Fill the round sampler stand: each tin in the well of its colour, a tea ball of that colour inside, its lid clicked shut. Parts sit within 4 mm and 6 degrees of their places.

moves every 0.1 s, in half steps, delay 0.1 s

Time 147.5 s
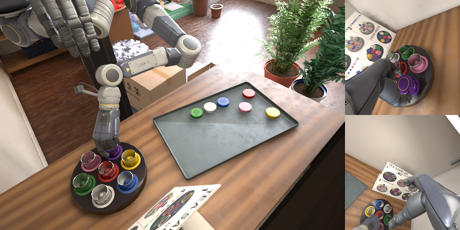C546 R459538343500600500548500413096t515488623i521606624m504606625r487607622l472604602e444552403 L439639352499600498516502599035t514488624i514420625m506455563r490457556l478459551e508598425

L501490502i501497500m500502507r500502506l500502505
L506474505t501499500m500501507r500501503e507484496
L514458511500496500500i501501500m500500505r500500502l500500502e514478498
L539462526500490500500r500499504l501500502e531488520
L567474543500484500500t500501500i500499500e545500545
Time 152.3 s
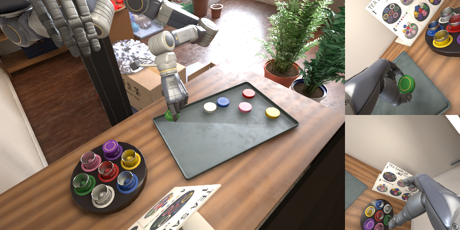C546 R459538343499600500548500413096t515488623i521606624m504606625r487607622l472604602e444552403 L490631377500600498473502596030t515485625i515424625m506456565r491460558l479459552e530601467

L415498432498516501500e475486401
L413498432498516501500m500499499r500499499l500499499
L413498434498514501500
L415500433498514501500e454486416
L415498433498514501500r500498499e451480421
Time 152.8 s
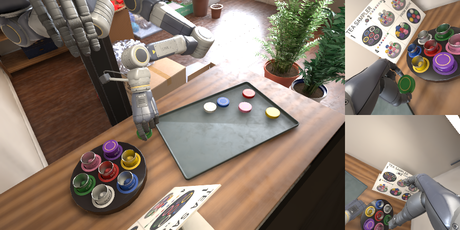C546 R459538343499600500548500413096t515488623i521606624m504606625r487607622l472604602e444552403 L467631358500600498486502599030t515485625i515424625m506456563r490459556l478458551e522598440

L415498433498516501500e444482425
L415498433498516499500e440482430
L416498435498516499500e437480435
L416500435498516501500e432480441
L417500433498514501500e425480445
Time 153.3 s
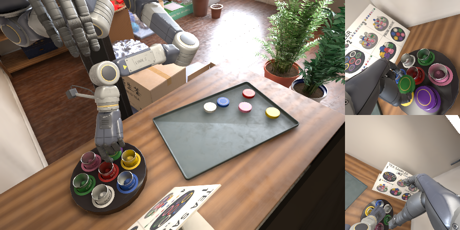C546 R459538343500600500548500413096t515488623i521606624m504606625r487607622l472604602e444552403 L443631340500600498501502600030t515485625i515424625m506455563r490457556l478458551e506592419

L420502434498514501500e421480451
L423506439498514501500e421484461
L442510453498510501500e436490473
L462514470498506501500e456496486
L483508486498504501500
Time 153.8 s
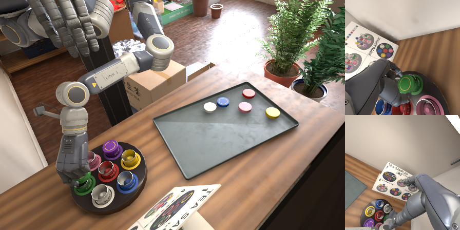C546 R458538343500600500548500413096t515488623i521606624m504606625r487607622l472604602e444552403 L423633324500600498513502599030t515485625i515424625m506455563r490457556l478458551e484587407

hold
hold
L502500501
hold
Lt502477495i502521495
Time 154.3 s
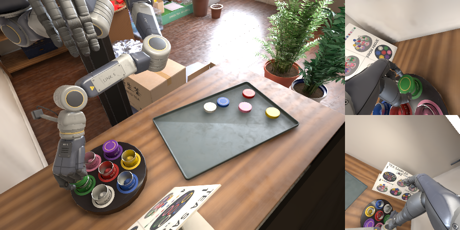C546 R459538343500600500549500413096t515488623i521606624m504606625r487607622l472604602e444552403 L422634323500600498514502599030t515485625i515424625m506455563r490457556l478458551e482586406

L501504502t503465491i503532491r500500501l500501501
L503508503t504463489i504534489
L505508503t503462489i505535489
L502508501r500500499l501500500
L501508502
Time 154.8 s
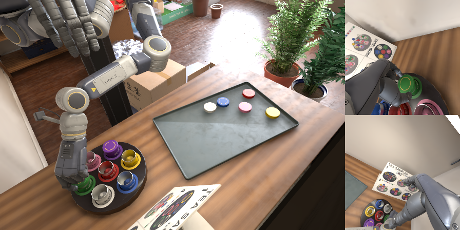C546 R459538343500600500548500413096t515488623i521606624m504606625r487607622l472604602e444552403 L423636323499600498514502599029t516484624i514424625m506455563r490457557l478459552e482587407

L499510502
L501510502
L501510502
L501510502
L501514502
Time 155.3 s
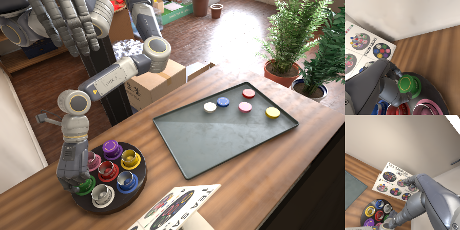C546 R459538343500600500548500413096t515488623i521606624m504606625r487607622l472604602e444552403 L423638323499600497514503599029t516484625i514424625m506455563r490457556l478459551e482588407

L501518502
L499520502
L501520502
hold
Lt502463489i506536488
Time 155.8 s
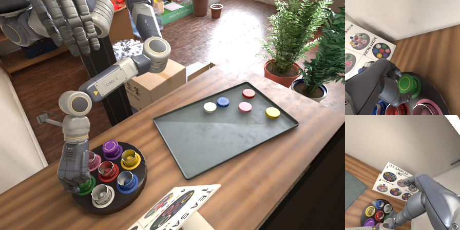C546 R459538344500600500549500413096t515488623i521606624m504606625r487607622l472604602e444552403 L423639323499600497514503599029t515484624i514424625m506455563r490457556l478459551e481589407

hold
L499514502t501470492i505529492
L499510502t500488498i502511498
L499504502t501501500i500499500
L499502502t501502500i500498500
Lt501503500i500497500
Lt500503500i500496500
Lt500506500i501493500m500501505r500502503l500501503
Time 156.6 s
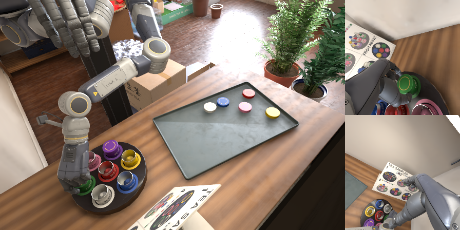C546 R459538343500600500548500413096t515488623i521606624m504606625r487607622l472604602e444552403 L423639323500600498514502599034t515487624i514422625m506455563r490457556l478459551e481589407

L499494504t500503500i501496500m500502507r500502506
L501490504t500501500m500502507r500501505l501503504
L508476506500498500500m500500506r500501503l500501505
L520464513500496500500m500499504r500500502l500501504
L546470528500492500500m500499503r500500502e550494514
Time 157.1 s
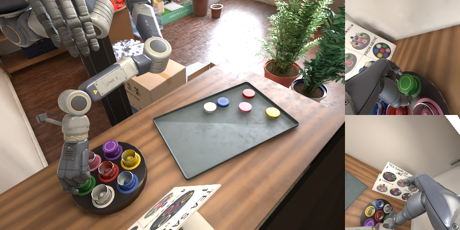C546 R459538343500600500548500413096t515488623i521606624m504606625r487607622l472604602e444552403 L423637323500600498514502599039t515491624i515417625m506458571r490459561l479461556e483589407

L574482545500486500500t499501500i500498500r500500502l501500502e571504527
L588490551500482500500m500500501r500500502e577514540
L591496554500482500500t500501500r500500502e574516545
L589498555502484499500r500500502
L589500555502484499500
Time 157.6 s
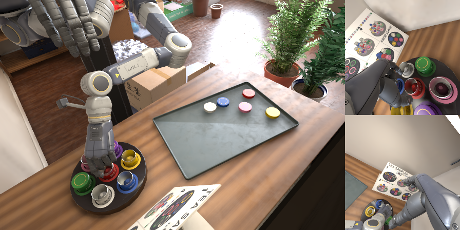C546 R459538343500600500549500413096t515488623i521606624m504606625r487607622l472604602e444552403 L443632334500600496501504600041t515491624i515415625m506457574r490459564l479461559e501590416

L589502553502482499500
L589502553502482499500e556514561
L591500552502484499500e552508564
L591500552502482499500e547510567
L589500553502482499500e542512569
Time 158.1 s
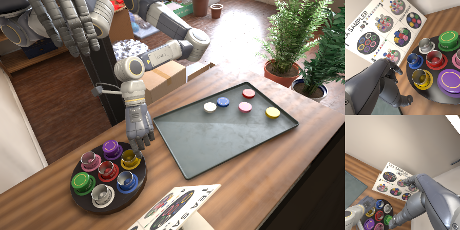C546 R459538343500600500548500413096t515488623i521606624m504606625r487607622l472604602e444552403 L468632348500600497484503599041t515491624i515415625m506457574r490459565l479461559e518595433

L587500553502484499500e538510570
L587500553502484499500e532510572
L588500551500482500500e526508574
L588498551499482498500e522506573
L586498551501484498500e517504570
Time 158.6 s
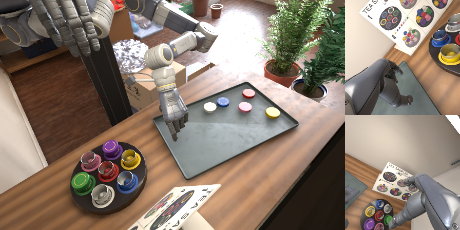C546 R459538343500600500548500413096t515488623i521606624m504606625r487607622l472604602e444552403 L494632362500600497468503595041t515491624i515415625m506457574r490459565l479461559e528598453

L586500551502484499500e512504569
L588500551502482499500e510502568
L589498553502482499500e505502565
L588496551500484500500e502500564
L586498551500484500500e499498559
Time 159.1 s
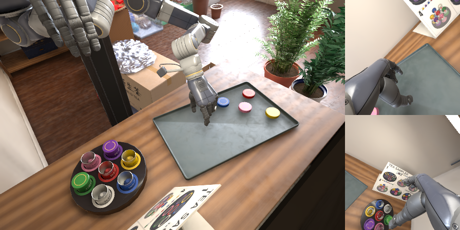C546 R459538343500600500549500413096t515488623i521606624m504606625r487607622l472604602e444552403 L519632376501600498453502588041t515491624i515415625m506457574r490459565l479461559e531600473

L586498551501482498500e498498555
L588498551502482499500e496498549
L588500551500482500500e495496545
L588504551499482498500e494496542
L586510551500484500500e492498536
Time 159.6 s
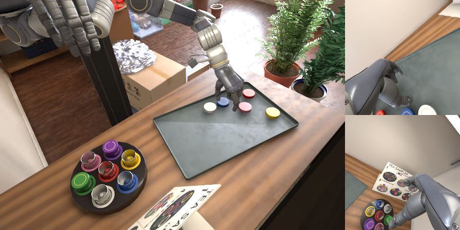C546 R459538343500600500548500413096t515488623i521606624m504606625r487607622l472604602e444552403 L545632390501600498439502579041t515491624i515415625m506457574r490459565l479461559e530599489

L579522547500484500500e490506528
L569534542499486498500e487512520
L546542528499490498500e487514512
L524540516e489516503
L506526507502498499500
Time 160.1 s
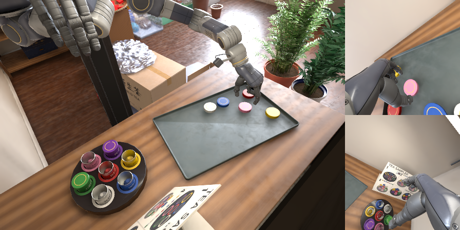C546 R459538343500600500548500413096t515488623i521606624m504606625r487607622l472604602e444552402 L565640401501600498429502570041t515491624i515415625m506457574r490459565l479461559e527601497

hold
hold
hold
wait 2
L496496499
hold
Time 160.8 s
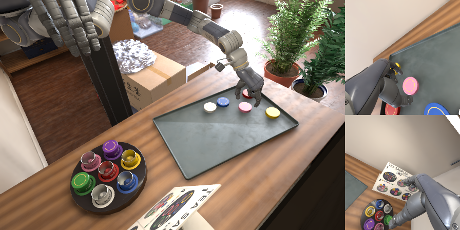C546 R459538343500600500548500413096t515488623i521606624m504606625r487607622l472604602e444552402 L567643402501600499428502570041t515491624i515415625m506457574r490459565l479461559e526602497

hold
hold
L498510501498500499500
L498522501
L498526501
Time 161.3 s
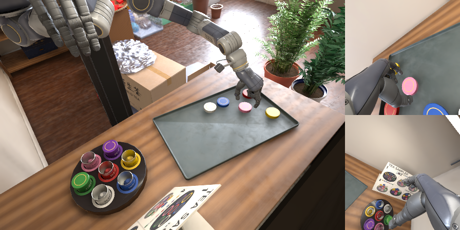C546 R459538343500600500548500413096t515488623i521606624m504606625r487607622l472604602e444552402 L566645402502600498428502569041t515491624i515415625m506457574r490459565l479461559e526603497

L498524501t500496500i501505500
L498520501t500495500i501506500
L498510501i500506500
L496504501t500496500i500505500
Lt500497500i500505500
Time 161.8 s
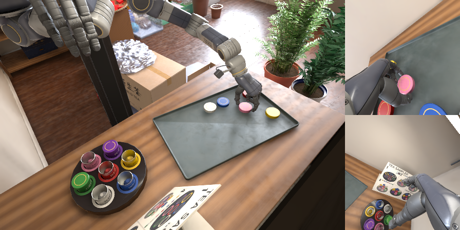C546 R459538343500600500548500413096t515488623i521606624m504606625r487607622l472604602e444552402 L567650401502600498428503570034t515487624i515421625m506457574r490459565l479461559e524606496

Lt500497500i500500501
Lt500496500i500505500
Lt501489499i501512499m500500497r500500497l500500498
L498494501t501484498i502518497
L496474499500502500500t501483497m500500497l501500497
L488448495t501481497i502518497m500500497r500500497l501500497e516476499
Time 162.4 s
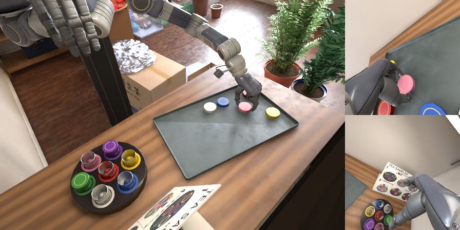C546 R459538343500600500548500413096t515488623i521606624m504606625r487607622l472604602e444552402 L566650402502600498428502570031t515486624i515424625m506457571r491459563l479461558e524606497

L467428487499506498500m500500497e520470498
L443424477500510500500m500500497r499500497l500500498e520474490
L422440469500514500500m500500497r499500497l500500498e518482482
L407460463500516500500e513488475
L403478460500518500500m500500497r500499497l500499498e509498468
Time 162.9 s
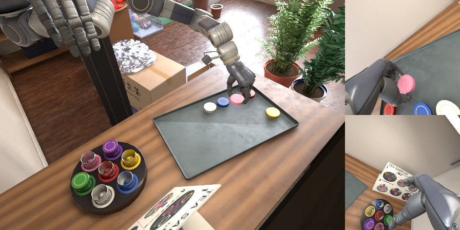C546 R459538343500600500549500413096t515488623i521606624m504606625r487607622l472604602e444552402 L552633396502600498435503576030t515485624i515424626m506457567r490460559l479461554e528600495

L400490459500518500500e507502462
L398498460500518500500e508504456
L399498457500518500500m500499498r500499499l500499499e506504450
L398498458501518502500e504506443
L398498460501518502500e503504439
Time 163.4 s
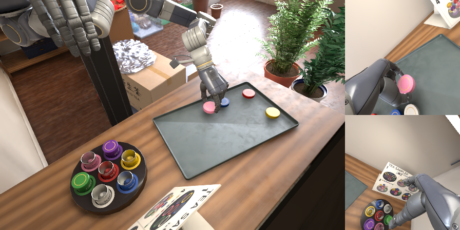C546 R459538343500600500548500413096t515488623i521606624m504606625r487607622l472604602e444552403 L525631384502600497449503586030t515485624i515424626m506456564r490459557l478459552e530600484

L398500460500518500500m500499499r500499499l500499499e501502435
L400500459500518500500e498500430
L400498459500518500500e492500425
L400498459498518501500e485500421
L398498460498518501500e482496420
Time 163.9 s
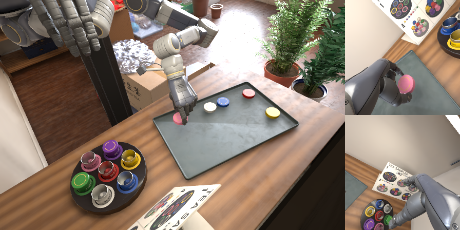C546 R459538343499600500548500413096t515488623i521606624m504606625r487607622l472604602e444552403 L497631373501600497464503593031t515485624i515424626m506455563r490458556l478458551e530601465

L398498460500518500500e477494417
L400498459500518500500e471494417
L400500459498518501500e464494421
L398498460498516501500e460492422
L398498460500518500500e454488424
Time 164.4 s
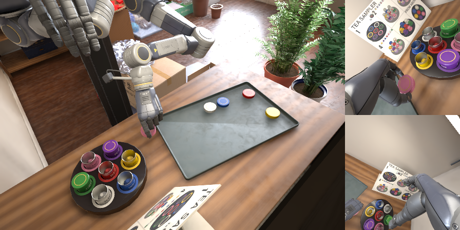C546 R459538343500600500548500413096t515488623i521606624m504606625r487607622l472604602e444552403 L469631362500600497481503598031t515485624i515424626m506455563r490458556l478458551e522599443

L400498459500518500500e449488428
L400498459498518501500e446488433
L400500459498518501500e441486436
L401500461498518501500e437486442
L403502462498516501500e435488449
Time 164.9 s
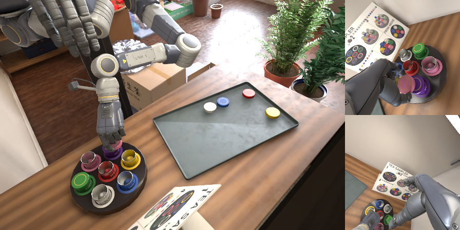C546 R459538343500600500548500413096t515488623i521606624m504606625r487607622l472604602e444552403 L442631350500600497498503600031t515485624i515424626m506455563r490458556l478458551e508595423

L410506464499516502500e436488454
L429510471499514502500
L453512481498508501500
L477510492
hold
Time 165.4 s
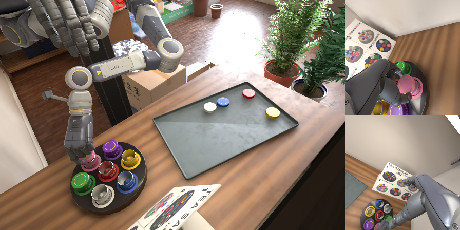C546 R459538343500600500548500413096t515488623i521606624m504606625r487607622l472604602e444552403 L422634342500600497510503600031t515485624i515424626m506455563r490458556l478458551e492593412

hold
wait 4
L501500502
hold
hold
Lt502482497i501518496r499499500
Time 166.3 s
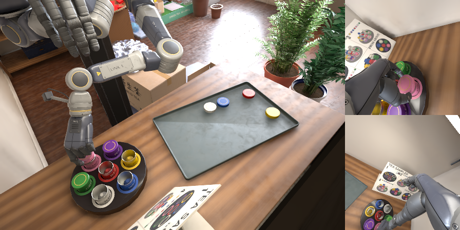C546 R459538343500600500548500413096t515488623i521606624m504606625r487607622l472604602e444552403 L422634342499600497509503600031t515485624i515424626m506455563r490458556l478458551e492593412

hold
L501500504t503472494i503527493m500500501
L501504504501502498500t503464490i505534489
L501508504t503463490i505535489
L501508502t503463489i505536487
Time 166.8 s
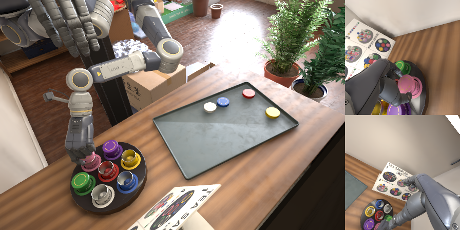C546 R459538343500600500548500413096t515488623i521606624m504606625r487607622l472604602e444552403 L422635343500600497510503599030t516484624i515424625m506455563r489457556l478458551e492593412

L501508502i506536488m500500499
L501508502
L499510502
L499510502
L499510502
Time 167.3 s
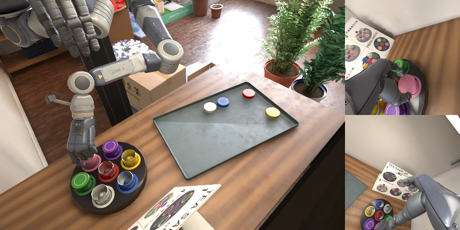C546 R459538343500600500548500413096t515488623i521606624m504606625r487607622l472604602e444552403 L423638342500600497510503599029t514484624i519424626m506455562r489457556l478458551e492595413

L497512503
L497516503
L499518502t507464490i500537487
L499520502
hold
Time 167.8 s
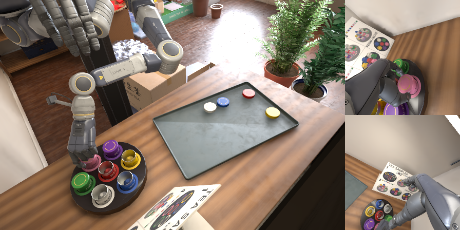C546 R459538344500600500549500413096t515488623i521606624m504606625r487607622l472604602e444552403 L423639342500600497510503599029t513484624i517424625m506455562r489457556l478458551e492595413

L499514502502498499500t509464489
hold
hold
L499506502t504481497i502519496
L497502503t499500500i501500500
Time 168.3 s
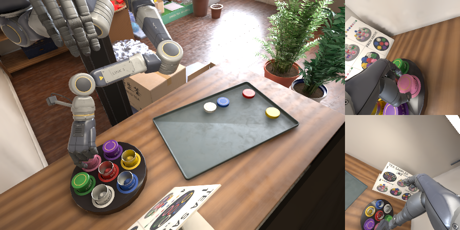C546 R459538344500600500548500413096t515488623i521606624m504606625r487607622l472604602e444552403 L423639342500600497510503599030t515484624i515424625m506455562r489457556l478458551e491596413

L497502503t498501500i500499500
Lt498502500i500497500
Lt499503500i500497500
L499498502t500507500i500493500m500501503r500501502l500501501
L499494502t501505500m500501506r500500504l501503503
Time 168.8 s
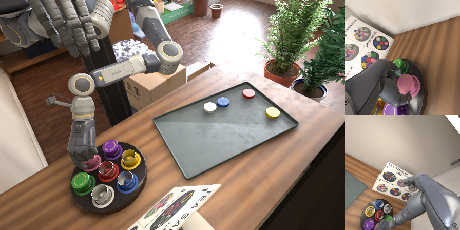C546 R459538343500600500548500413096t515488623i521606624m504606625r487607622l472604602e444552403 L423639343500600498510502600035t514488624i515420625m506455562r489457556l478458551e491596413

L501490502t501502500i500497500r500501505l500501504
L512476505500498500500t501499500i500501500m500500506r500501503l501501503e512484498
L528464510500496500500m500500506r501503504l500499504
L561470521500490500500r500502504l501501504
L590482529500486500500t500501500i500498500r500501505l501501504
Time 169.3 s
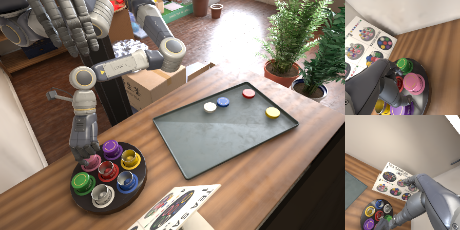C546 R459538343500600500548500413096t515488623i521606624m504606625r487607622l472604602e444552403 L427633344500600498507502600039t515490624i515417625m506456572r490460562l478460556e494593413

L602492534500484500500m500500502r500500502e569510550
L604496534502484499500r500500502e566508553
L604498534502482499500e561510559
L604500534502482499500e557510564
L602500534500484500500e552510568
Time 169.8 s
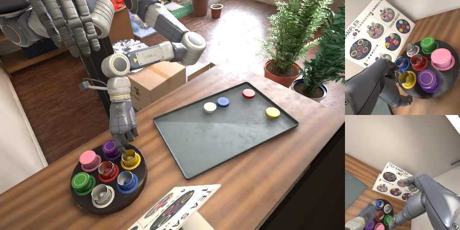C546 R459538343500600500549500413096t515488623i521606624m504606625r487607622l472604602e444552403 L456632352500600498491502600041t515491624i515415625m506456575r490460566l479461559e512596427

L602500534500484500500e546510570
L603498532502482499500e539508568
L603498532502482499500e535504567
L602500532501484498500e531504568
L602500534499484498500e524504568
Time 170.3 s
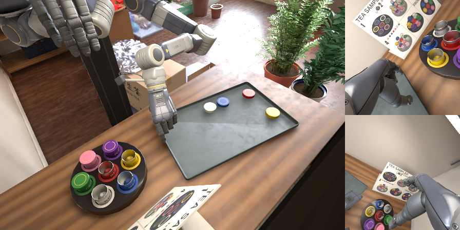C546 R459538343500600500549500413096t515488623i521606624m504606625r487607622l472604602e444552403 L486632361500600498475502597041t515491624i515415625m506456575r490460566l479461559e525599447

L602498534500482500500e520502567
L602498532502482499500e516498562
L603500532502484499500e513498557
L603500532500484500500e510498555
L603498532499482498500e509496550
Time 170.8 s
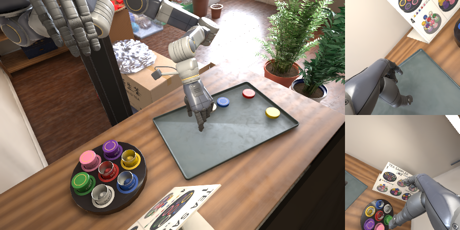C546 R459538343500600500549500413096t515488623i521606624m504606625r487607622l472604602e444552403 L515632370500600499459501591041t515491624i515415625m506456575r490460566l479461559e530599465

L602496532499482498500e506492542
L602498532500484500500
L602498534500484500500
L602498534500482500500
L602498532501482498500e506486519
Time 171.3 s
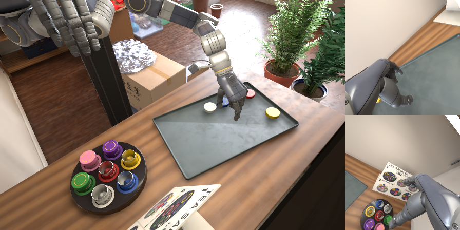C546 R459538343500600500548500413096t515488623i521606624m504606625r487607622l472604602e444552403 L545632378501600498445502584041t515491624i515415625m506456575r490460566l479461559e532598478

L603498532499482498500e508482514
L602498532500482500500e507486508
L602502534500484500500e505488503
L600508533499484498500e504490499
L595522530499484498500e502496491
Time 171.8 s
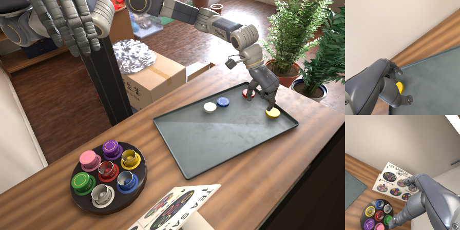C546 R459538343500600500548500413096t515488623i521606624m504606625r487607622l472604602e444552402 L574633387501600499432501573041t515491624i515415625m506456575r490460566l479461559e534595482

L583534525499486498500e502500485
L553542517499490498500
L526542509499494498500
L507526502
hold
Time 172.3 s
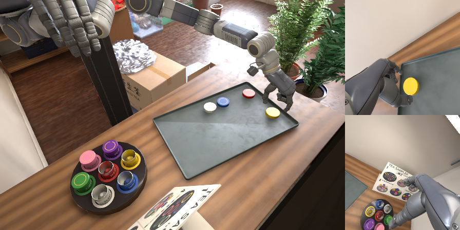C546 R459538343499600500549500413096t515488623i521606624m504606625r487607622l472604602e444552403 L591643392501600499425501566041t515491624i515415625m506456575r490460566l479461559e533595480

hold
hold
hold
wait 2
L494496500
hold
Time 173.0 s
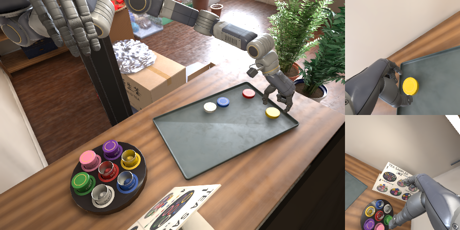C546 R459538343500600500548500413096t515488623i521606624m504606625r487607622l472604602e444552403 L591643392501600499425502566041t515491624i515415625m506456575r490460566l479461559e533596479

hold
hold
L498510501
L500522500
L500526500
L498526501499500498500t500496500i500504500
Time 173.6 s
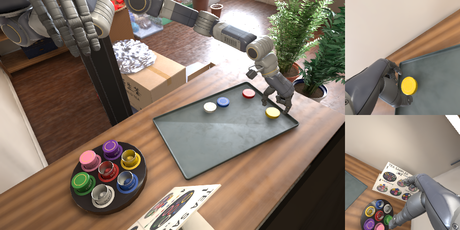C546 R459538343500600500548500413096t515488623i521606624m504606625r487607622l472604602e444552403 L591646391501600499425502566041t515491624i515415625m506456575r490460566l479461559e532597479

L496518501t500495500i500505500
L498510501
Lt500496500i500505500
L496500501t500497500i500505500
Lt500497500i500505500
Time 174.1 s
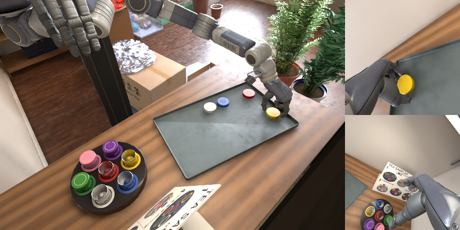C546 R459538343500600500548500413096t515488623i521606624m504606625r487607622l472604602e444552403 L591651391502600499425502566034t515487624i515420625m506456575r490460566l479461559e531599478

Lt501498500i501503500
Lt501492499i501509499m500500498r500499498l500500499
L498494501t501485498i502515498m500500497r500500497l500500497
L494472500t501483497i502517497l501500497
L487446498500502500500t501482497i502518497m500500497r500500497e512478505
L467430489500506500500t501482497i502519496m500500497r500500497l501499497e513472509
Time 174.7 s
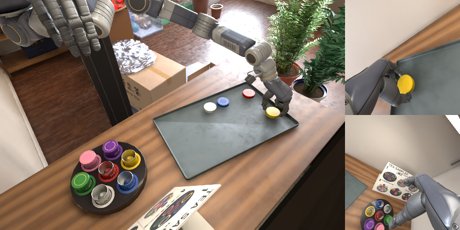C546 R459538343499600500548500413096t515488623i521606624m504606625r487607622l472604602e444552403 L590648391502600499425502566030t515485624i515423625m506456572r490460564l479461557e532599479

L444424479500510500500m500500497e510476505
L421438472500514500500m500500497r500500497e505486503
L407460467500516500500m500500497r500499497l500500498e501496498
L402480465500516500500e500504492
L399492463501516502500m500500497r500499497l500499498e498508486
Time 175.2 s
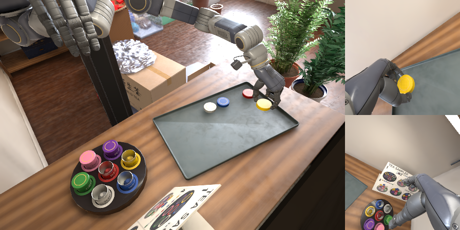C546 R459538343500600500548500413096t515488623i521606624m504606625r487607622l472604602e444552403 L574632385502600498433503574030t515485624i515423625m506456568r490460560l479460554e534594481

L397496462501518502500e498508480
L397496462500518500500e496508474
L397498462500516500500i501518497m500499498r499499499l500499499e497508470
L397500462500516500500e498506465
L397500464500518500500e497504461
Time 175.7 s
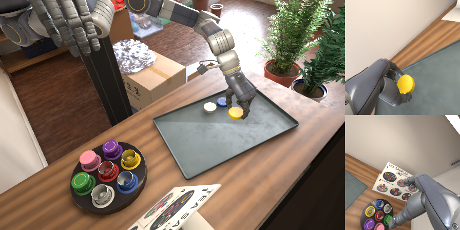C546 R459538343500600500548500413096t515488623i521606624m504606625r487607622l472604602e444552403 L546631375502600498445503584030t515485624i515423625m506456564r490459557l479459552e533596476

L397498462501518502500m500500499r500498499e495502456
L397498464501516502500e493502450
L397498464500516500500e492502446
L397498462500518500500e489500443
L397498462500518500500e486498439
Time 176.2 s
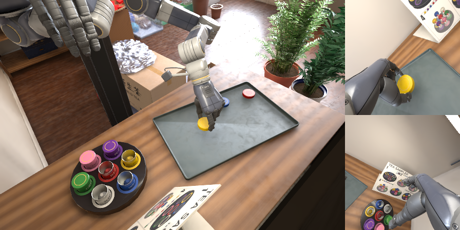C546 R459538343499600500549500413096t515488623i521606624m504606625r487607622l472604602e444552403 L518631365501600498459502591031t515485624i514423625m506455563r490457556l478458551e531597463

L397498464500516500500e483498436
L399498463500516500500e479496435
L399498461498518501500e474494433
L397500462498518501500e469494432
L397500464500516500500e465494431
